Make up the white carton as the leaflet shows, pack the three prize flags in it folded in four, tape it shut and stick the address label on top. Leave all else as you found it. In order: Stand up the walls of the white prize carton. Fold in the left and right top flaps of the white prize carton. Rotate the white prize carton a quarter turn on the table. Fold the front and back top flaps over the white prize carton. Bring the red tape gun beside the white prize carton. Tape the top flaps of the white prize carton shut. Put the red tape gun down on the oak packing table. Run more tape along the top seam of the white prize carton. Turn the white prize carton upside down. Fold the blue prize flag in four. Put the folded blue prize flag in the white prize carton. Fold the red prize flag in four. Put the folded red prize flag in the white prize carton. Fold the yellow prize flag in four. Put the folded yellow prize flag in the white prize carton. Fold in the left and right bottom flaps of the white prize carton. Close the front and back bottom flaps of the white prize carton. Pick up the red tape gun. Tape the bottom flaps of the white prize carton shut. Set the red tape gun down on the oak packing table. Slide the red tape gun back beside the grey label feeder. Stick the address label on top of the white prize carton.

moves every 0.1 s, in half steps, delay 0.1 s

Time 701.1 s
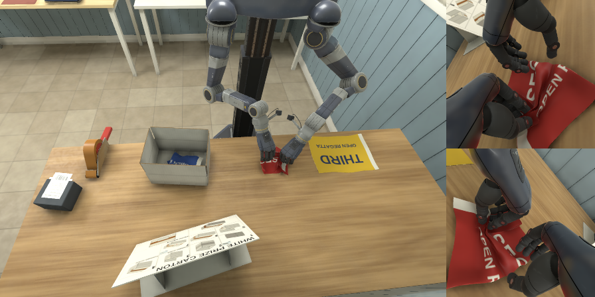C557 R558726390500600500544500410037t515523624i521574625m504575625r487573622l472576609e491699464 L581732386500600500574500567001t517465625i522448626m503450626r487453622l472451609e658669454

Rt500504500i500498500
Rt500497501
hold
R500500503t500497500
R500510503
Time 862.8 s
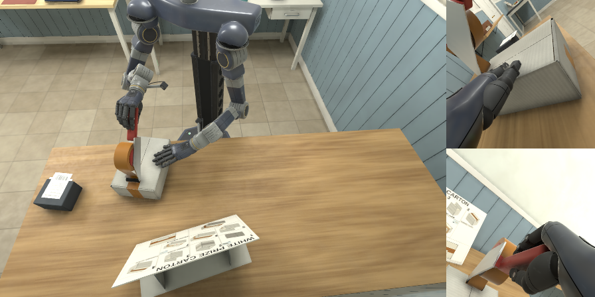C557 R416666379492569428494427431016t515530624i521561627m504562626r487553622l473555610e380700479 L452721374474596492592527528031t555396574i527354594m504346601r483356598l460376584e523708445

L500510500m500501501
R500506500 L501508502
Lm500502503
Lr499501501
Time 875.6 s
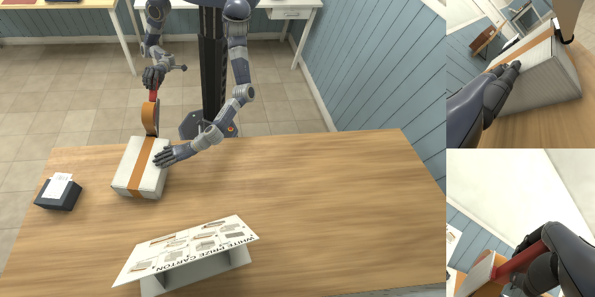C557 R423673440483539409490408463017t512525624i522555625m504559626r487553622l473555610e388702556 L451722373469594489590533527029t555396574i526356597m504347602r482355597l460376584e529686449

R500510493492506496500t512537486e496500488
R500512493
R498512494494500499500
R498512491496500501500 Li501502503
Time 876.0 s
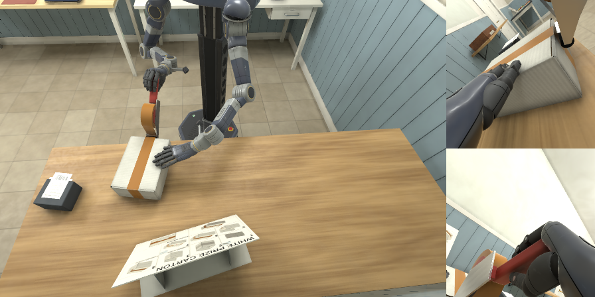C557 R423676439481538410486408464017t512525624i522555625m505559626r487553622l473555610e388702554 L451722373469594490590533527029t555396574i526356597m504346602r482355597l460376584e529686449

R499510488496500501500
R500508490497500500500 Li501502502
R498506491497500500500 Li501505505m499518516
Li501506506r500502501
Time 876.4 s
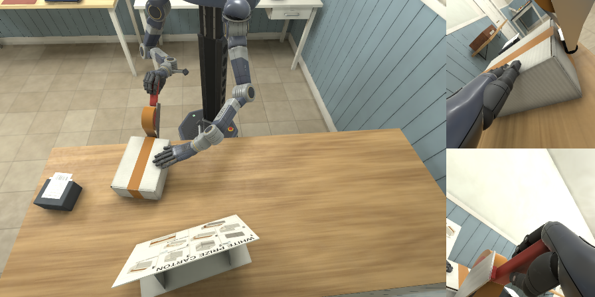C557 R423679438481541411486409461017t512525624i522555625m505559626r487553622l473555610e388702553 L451722373469594489590533527029t555396574i526356597m504346602r482355597l460376584e529686449

R499498496t513537485 Li501502501
Li501501500
Li501501499
R500496493 Li501501499m500516515r500499500
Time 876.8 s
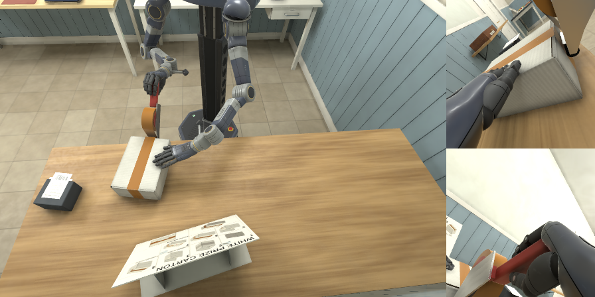C557 R423679438481542411486409460017t513525624i522555625m505559626r487553622l473555610e389702553 L451722373469594490590533527028t555396574i526358598m504347603r482356598l460376584e529686449

R499488486500500500500 Li502501499
R499480478504500499500 Li502501499m500516515r500500501
R498474474504500499500 Li501501498m500516515
R497470472507500500500 Li501500497m499516514r500501500
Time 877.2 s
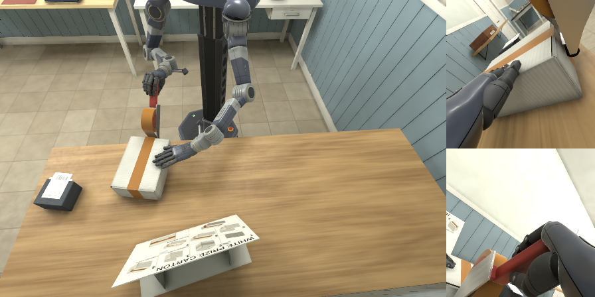C557 R422678436481547414485412456017t513525624i522555625m505559626r487553622l473555610e393704552 L451722373469594490590533527029t555396574i527357598m504347602r482355597l460376584e529686449

R498470471507498500500 Li501501499m499516514r500501500
R498470471504498499500 Li501498496
R498474471504500499500e662504482 Li500500499m499517516r500501502
R497474472504500499500t513538485m500492496e648490470 Li500500501
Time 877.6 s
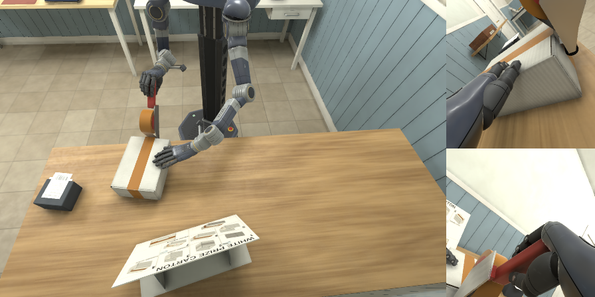C557 R422673430482558421484418444017t514525624i522555625m505559626r487553622l473555610e426709548 L451723373469595490591533527030t555396574i528356593m504346600r482355596l460376584e529686449

R497476472503500500500e594484461 Li499499500m500518517
R496478475500498500500 Li499499501m500519517
R496484485 Li499501503
Lm500520518
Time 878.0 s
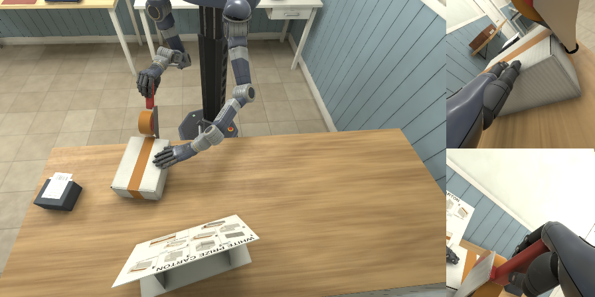C557 R421670425481564425484423438017t514524624i522555625m504558625r487553622l473555610e441706540 L451723373469595490591532527031t555396574i527355594m504345600r482354596l460376584e529686449

Lr500502503
Li500501501
R502496503t513539484i498478488m500494496 Li500502502
R503498528487500500500 Li500501501m501520518r501505505
